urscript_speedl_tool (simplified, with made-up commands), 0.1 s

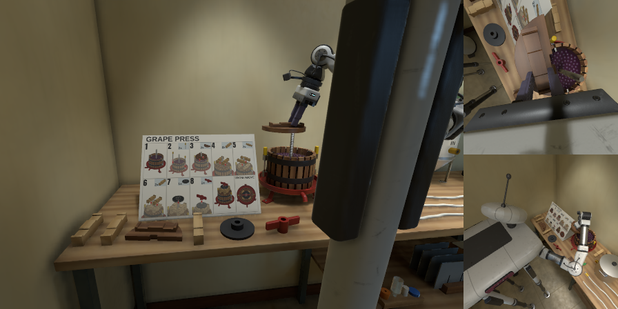R 224 84 779, -31 94 13, -1 -14 99, 28. Base. Camera 407, 0 26 97, 100 -1 0

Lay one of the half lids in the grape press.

speedl(in_tool([-0.194, 0.027, 0.111, 0.08, 0.05, -0.23]), a=5)
rq_move(255)
set_base([0.000, 0.000, 0.00])
